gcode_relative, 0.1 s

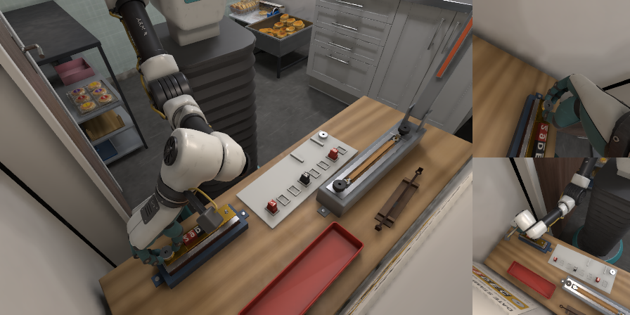R 556 -329 78, 1 1 -100, 0 -100 -1, 19, tips 16 29 124, 24 63 126, 7 63 125, -10 41 57, -22 41 51. Base. Camera 819 -276 551, -62 28 -73, 48 88 -8

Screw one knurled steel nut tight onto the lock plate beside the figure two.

G91 G1 X0.0 Y-0.2 Z0.4 A-0.1 B-0.1 C-1.2 S4.3
